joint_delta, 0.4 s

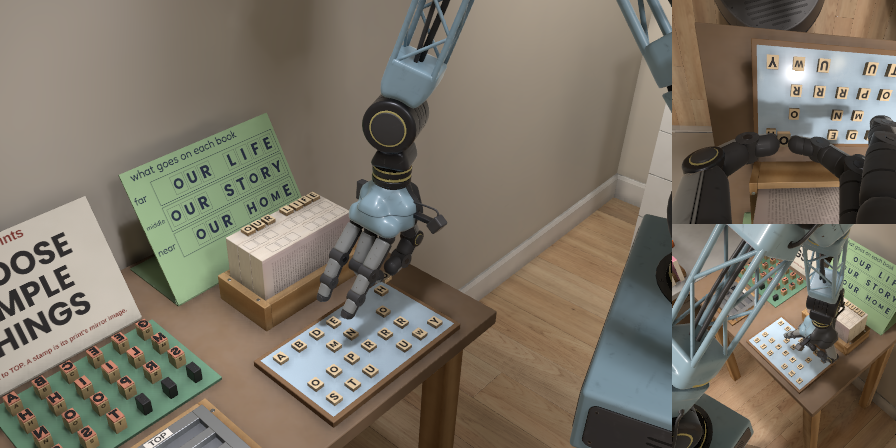R joints 30 36 18 130 -24 16 -66, 535 -102 850, 2 7 -100, 29 96 7, 10, tips 0 -18 158, 30 114 166, 0 15 160, -30 107 170. Torso joints 534. Camera 131 787 1608, 40 -73 -56, -88 -47 -2

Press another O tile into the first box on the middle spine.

R527463587430561616485490t500502499i500500500m500497498r500499501
